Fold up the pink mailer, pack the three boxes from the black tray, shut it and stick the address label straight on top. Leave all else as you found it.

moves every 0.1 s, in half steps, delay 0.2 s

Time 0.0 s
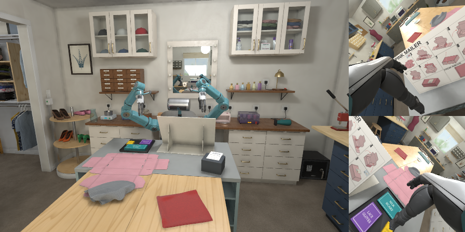C512 R434578624500600500509500400096t515488623i521606624m504606625e393586670 L551574632500600500492500600096t515512623i521394624m504394625e604571672

hold
R500498500 L500496500
R499490502e501490503 L499490502e498492504
R500480504e502482505 L500480504e499482506
R500470504e501472507 L499470506e498474508
R500464504498500499500e501466507 L500464504498500499500e496468507
R501456503e504460506 L499458502e496462509
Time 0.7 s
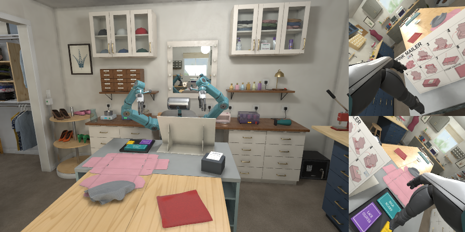C512 R434575624500600500508500400096t515488623i521606624m504606625e393584671 L551571633500600500492500600096t515512623i521394624m504394625e604569673

R499450502e509454504 L499450502e491458509
R499444502e513450502 L499444502e487456509
R500450500e509454504 L500450500e491460509
R500454500e506456505 L500454500e493460510
R500458500e506458505 L500456500e494462508
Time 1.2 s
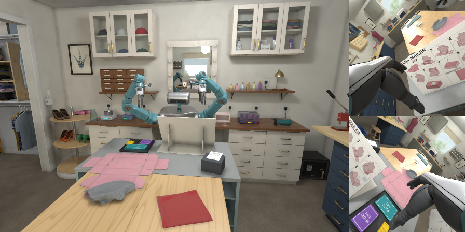C512 R434560625500600499509499400096t515488623i521606624m504606625e395570672 L551556634500600499492501600096t515512623i521394624m504394625e601556676

R500456500e506460505 L500456500e494462508
R500460500e505460504 L500460500e496464507
R500458500e504460506 L501460498e496462507
R500456500e505458507 L500458500e496460509
R500456500e506456505 L500454500e493460510
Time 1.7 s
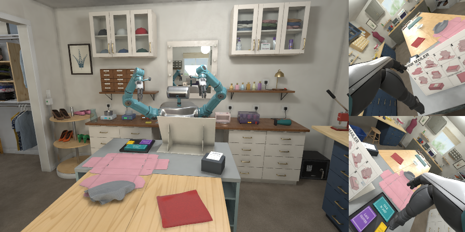C512 R434550625500600499509499400096t515488623i521606624m504606625e396561673 L551546634500600499492501600096t515512623i521394624m504394625e599548678

R500456500e507458504 L500454500e492460507
R501454498e509456504 L500454500e492460507
R501458498e506458505 L501458498e495462506
R500458500e505460504 L501460498e495462506
R498456499e506458505 L501458498e495462506
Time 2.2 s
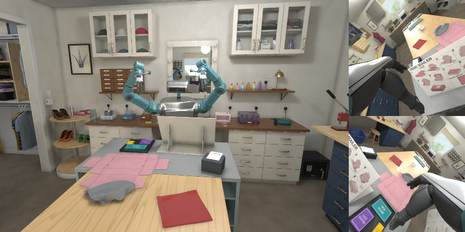C512 R434537625500600499509499400096t515488623i521606624m504606625e398549675 L551533634500600499492501600096t515512623i521394624m504394625e597537680

R501456498e507458504 L500456500e492462507
R501462498e505462504 L500460500e495462506
R501460498e505460504 L499460497e495462506
R500456500e507458504 L499458497e493460505
R500456500e507458504 L500456500e493460505
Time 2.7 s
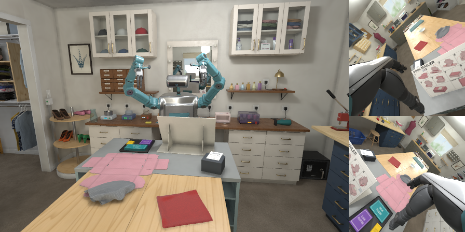C512 R434526625500600499509499400096t515488623i521606624m504606625e400538676 L551523633500600499492501600096t515512623i521394624m504394625e595526681

R499458497e507458504 L501456498e493460505
R499460497e507458504 L501460498e493462505
R501462498e507462504 L499464497e494464504
R501464498e505462503 L499464497502500501500e494466504
R501468498e503464504 L499466497e496466503
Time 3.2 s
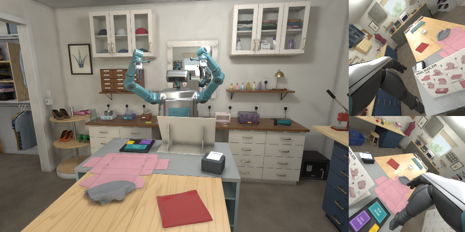C512 R434515624500600499509499400096t515488623i521606624m504606625e402527677 L551511633500600499492501600096t515512623i521394624m504394625e593516683

R501476498502500501500e498470504 L501474498e504470502
R499484497e499480502 L501484498e504482500
R499492497
hold
R501498498
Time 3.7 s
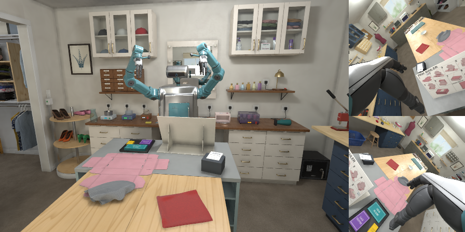C512 R434508624500600500508500400096t515488623i521606624m504606625e402518678 L551505633500600500492500600096t515512623i521394624m504394625e593508684

hold
hold
L500498500
B499498501
B498494503
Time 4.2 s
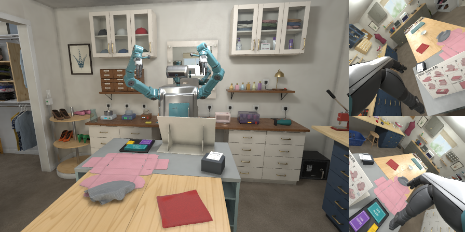C512 R434508624500600500508500400096t515488623i521606624m504606625e403518677 L551505632500600500492500600096t515512623i521394624m504394625e593508683

B496489505
B493484507
B491478510
B489473512
B488468514
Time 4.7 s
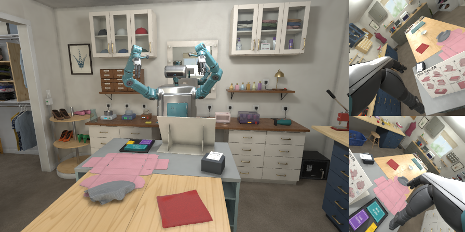C512 R431508624500600500510500401096t515488623i521606624m504606625e399518677 L548505635500600500490500599096t515512623i521394624m504394625e589508686

B486464517
B484459519
B482455520
B481451522
B480448524
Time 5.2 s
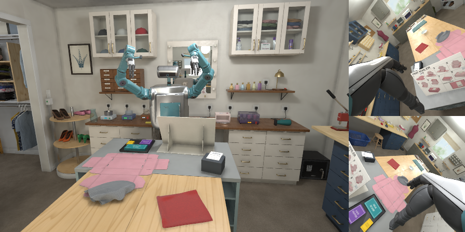C512 R418508625500600500517500401096t515488623i521606624m504606625e384518677 L534505643500600500484500599096t515512623i521394624m504394625e573508697

B479444525
B478441527
B477439528
B477437529
B476435529
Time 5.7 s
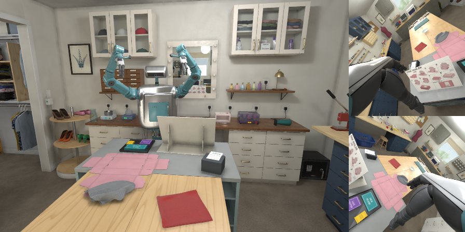C512 R398508625500600500526500403096t515488623i521606624m504606625e360518674 L512504655500600500474500597096t515512623i521394624m504394625e547508711

B475434530
L498500499 B475433531
B475432531
B474432530
B474433530
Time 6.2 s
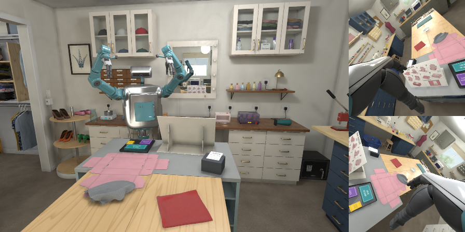C512 R375508623500600500537500407096t515488623i521606624m504606625e332518667 L485504666500600500463500593096t515512623i521394624m504394625e513508725

B475433530
B476434530
B476436529
B477439528
B478441527
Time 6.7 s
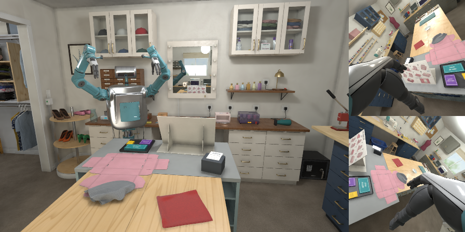C512 R351508618500600500548500412096t515488623i521606624m504606625e304518656 L455504673500600500452500588096t515512623i521394624m504394625e476508736

B478443526
B479446525
B481450523
B482454521
B484458519
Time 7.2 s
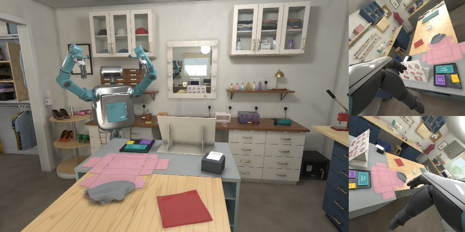C512 R332508612500600500556500417096t515488623i521606624m504606625e280518645 L430504677500600500444500583096t515512623i521394624m504394625e444508742

B486463517
B487467515
B488471513
B491476511
B493482508
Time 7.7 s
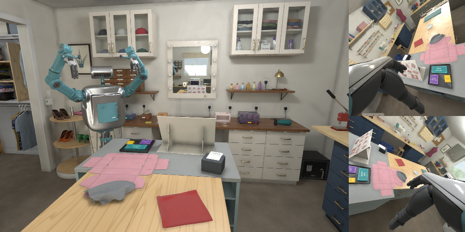C512 R319508606500600500562500422096t515488623i521606624m504606625e263518634 L412504678500600500438500578096t515512623i521394624m504394625e418508744

B495487506
B497492504
hold
B501497502
B502493504
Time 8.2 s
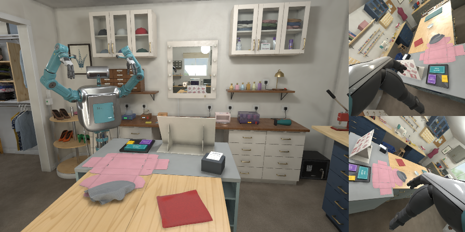C512 R315508604500600500564500423096t515488623i521606624m504606625e259518631 L406504678500600500436500577096t515512623i521394624m504394625e412508744

B504488506
B506482509
B509477512
B510472514
B512468516
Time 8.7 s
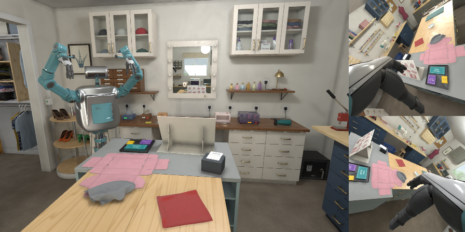C512 R315508599500600500566500424096t515488623i521606624m504606625e258518625 L405504675500600500435500576096t515512623i521394624m504394625e409508741

B514464519
B515460522
B517456523
B518453525
B520450527
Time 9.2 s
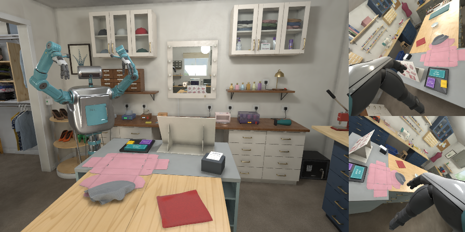C512 R316508581500600500571500429096t515488623i521606624m504606625e257518605 L400504664500600500429500571096t515512623i521394624m504394625e399508731

B521446529
B522443530
B523441531
B524438533
B525436534
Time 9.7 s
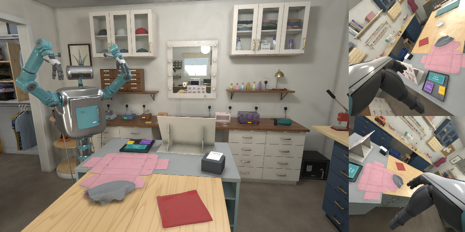C512 R319508555500600500578500438096t515488623i521606624m504606625e258518573 L393504647500600500422500563096t515512623i521394624m504394625e386508714

B526435535
B527434535
B527433535
B527432536
B527432536
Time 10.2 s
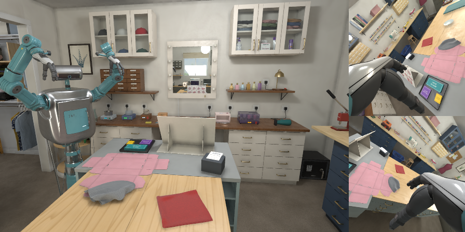C512 R327508524500600500586500448096t515488623i521606624m504606625e264518535 L388504625500600500414500552096t515512623i521394624m504394625e372508691

B527433536
B526433536
B526434535
B526435534
B525437533
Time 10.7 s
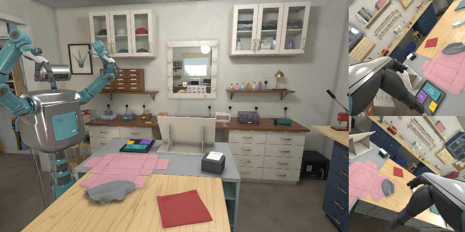C512 R339508493500600500592500461096t515488623i521606624m504606625e275518495 L386504601500600500408500539096t515512623i521394624m504394625e361508664

B524439533
B523441532
B522444530
B521447528
B520450527
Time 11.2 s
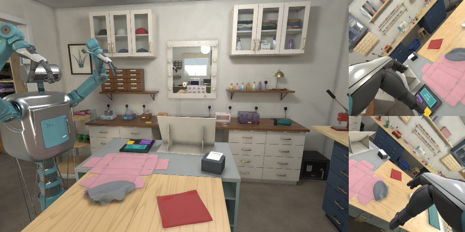C512 R355508465500600500597500474096t515488623i521606624m504606625e294518454 L387504578500600500403500526096t515512623i521394624m504394625e353508634

B518453525
B516456523
B515460520
B513465518
B511470516
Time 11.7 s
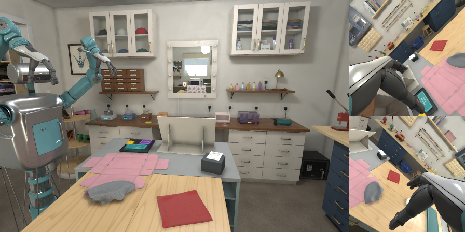C512 R369508446500600500599500483096t515488623i521606624m504606625e309518430 L390504562500600500401500517096t515512623i521394624m504394625e351508615

B510474514
B508478512
B506483509
B504488506
B503493503
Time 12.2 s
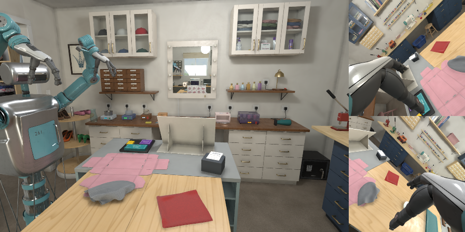C512 R376508438500600500599500488096t515488623i521606624m504606625e316518419 L392504554500600500401500512096t515512623i521394624m504394625e350508606

hold
hold
hold
hold
hold
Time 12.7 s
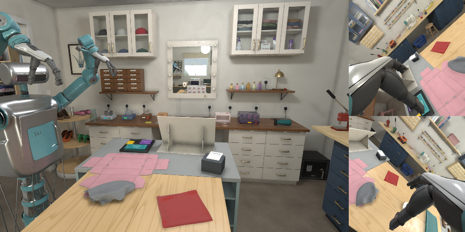C512 R378508436500600500599500489096t515488623i521606624m504606625e318518416 L392504553500600500401500512096t515512623i521394624m504394625e350508604

hold
hold
R514538513t500501500i500499500m500499500e490514484 L510540494500512500500t500499500i500501500m500501500e506518529
R528578525500498500500t500506501i500494501m500493500e483528471 L520582487500526500500t500496501i500505501m500505500e516540550
R534596530t500512501i500489501m500488500e490538471 L526604484500532500500t500495501i500506501e525558550
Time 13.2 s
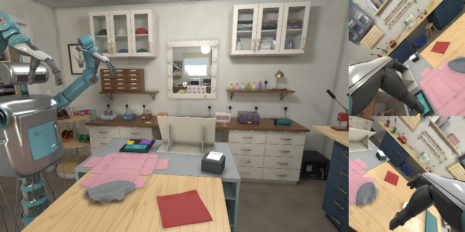C512 R378509437500600500599500489096t515488623i521606624m504606625e318518416 L392505553500600500401500513096t515512623i521394624m504394625e350508604

R536596531502498501500t500514501i500486501m500488500e502544479 L526604484500532500500t500495501m500505500e527566540
R533596532t500502500i500498500m500501500e506544483 L524600483499532502500t500492502i500504501m500501500e525568535
R532594531500498500500t500510501i500494501m500497500 L521598484499532502500t500499500i500501500m500502500
R532592529500496500500t500502500i500499500 L523598485498532499500i500499500
R534594530t500503500i500497500 L523602485498532499500
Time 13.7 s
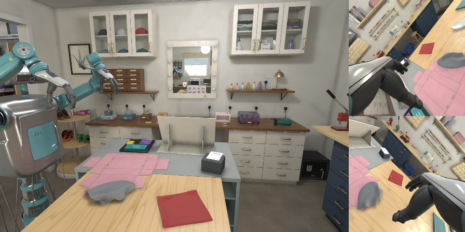C512 R387534445500600500600500490080t515500624i521594626m504597625e317528410 L399532548500600500408500540088t515504625i521402626m504399625e356522615

R534594530501498498500i500499499m500496500 L524602483500532500500i500499500
R532594531501498498500t500511500i500495500m500496500 L524600483500530500500
R532594531t500500499i500500499m500498500 L523598485500530500500e505554512
R533594532500498500500t500506500i500495500m500497500 L523600485500532500500
R533594532500496500500t500495500i500502500m500499500 L523600485500532500500
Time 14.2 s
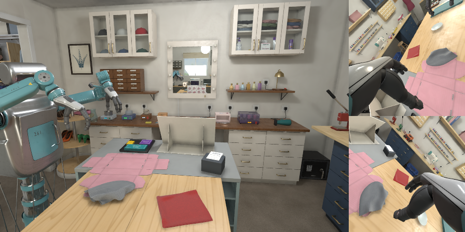C512 R395559453500600500600500492065t515509625i521588626m504590625e321539409 L405559544500600500424500565090t516506624i521400626m504401625e360540620

R532594529m500501500 L523602485499530502500
R532594529m500501500 L524600483499530502500
R532592529501498498500 L524600483498532499500
R534594530 L523600485499532497500
R534594530501498498500 L523600485500530500500
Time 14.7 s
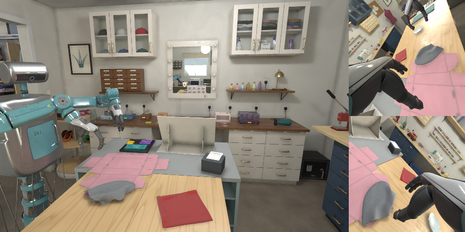C512 R405587462500600500600500495070t515505625i521589626m504589625e329551413 L412588539500600500449500586090t516506624i521400626m504401625e362558618

R533594532500498500500 L523600485500530500500
R532594531500498500500e526538528 L523600485500530500500e507542463
R529594528501498498500e524538528 L518600486501528498500
R525596521501498498500e518542527 L514600489501522498500
R517598515 L510602494
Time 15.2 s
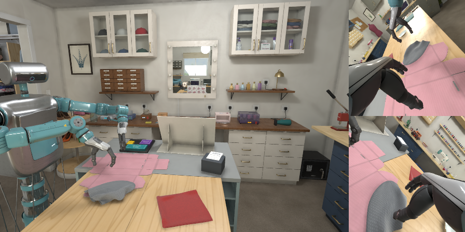C512 R413610470499600500600501496070t515505625i521589626m504589625e335560419 L417613536499600500472500596090t516506624i521400626m504401625e363569611

R507594508 L504596497500504500500
R501562503 L500560500
L501520498
L500500500
hold
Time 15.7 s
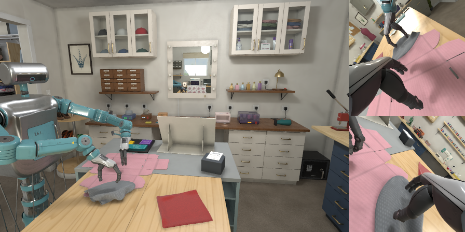C512 R416631472500600500600500497070t515505625i521589626m504589625e337571425 L419634534499600500480500598090t516506624i521400626m504401625e362580603

hold
hold
R498520499 L498520499
R498540499499500502500 L498538499
R497542501 L496540498
R497528501 L498528499503500499500
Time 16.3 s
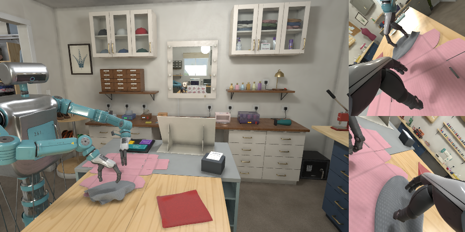C512 R416632472500600500600500497070t515505625i521589626m504589625e337572425 L419635534500600500480500598090t516506624i521400626m504401625e362580603

R498520499 L497516501
R498518499
R500514500
hold
hold
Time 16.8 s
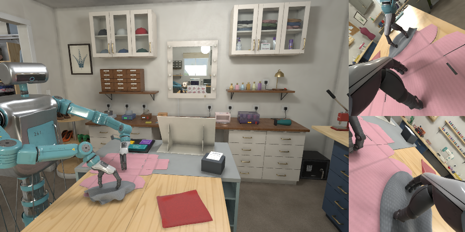C512 R416640472500600500600500497070t515505625i521589626m504590625e337576426 L418641534500600501480499598090t516506624i521400626m504401625e361583602

R498506499500500500500 L500506500499500502500
R498508499501498498500 L501508503497500501500
R499508493
R498506486500500500500t500499499
R498508481 L500506500
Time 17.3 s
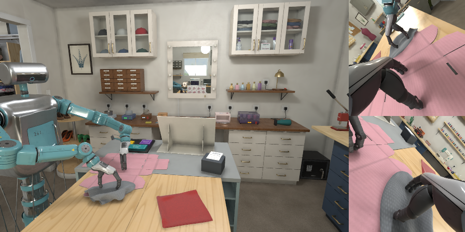C512 R416640472501600500600499498070t515504625i521589626m504589625e336576426 L418642534500600499480501598090t516506624i521400626m504401625e361584602

R499508475e495492488 Lt499500500m500500501
R500506464t497500500
R499508453m499500501
R498508445
R496508445t497501500 L499506502502500501500
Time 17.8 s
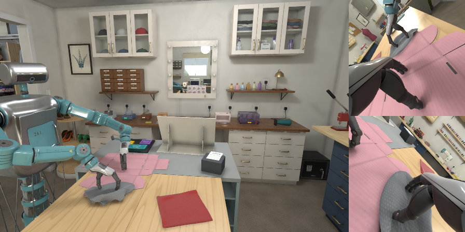C512 R416640468502600500600498498071t517504624i521589626m505589625e335575423 L418642534501600498480502598090t515506624i521400626m504400625e361584602

R498510445t496501500
R498510445i500500499m499499500
R497512443
R500512437m499499500 Lm500502501
R499510435
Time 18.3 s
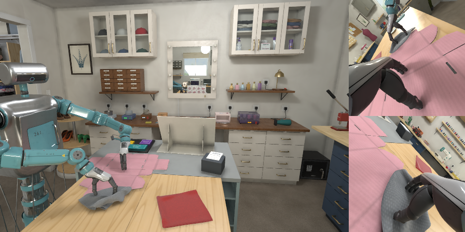C512 R415640454502600500600498498070t514504624i521589625m504590626e329574417 L418642534501600498480502598090t515505624i521400626m504399625e361584603

R498508432t500500501i500501501
R498508432t501500501e486488484 Lm500503500
R499508430i500501501 Lt501501500
R498508428t501500500m498498499
R498508432t500503500i500497500m500499499 Lm500503500
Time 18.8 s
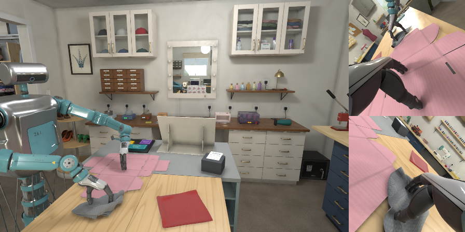C512 R415641439502600500600498498070t514504625i521589625m504590626e325571412 L418642534501600498480502598090t515505624i521400626m504399626e361584602

R498508432t500510500i500492500m500497500
R498508432t500518499i499487499m501495500
R497508434t500514499m500494500
R497508434i500493500m500494500 Lm500504501
R498506432i500495500m500493500 L501506503
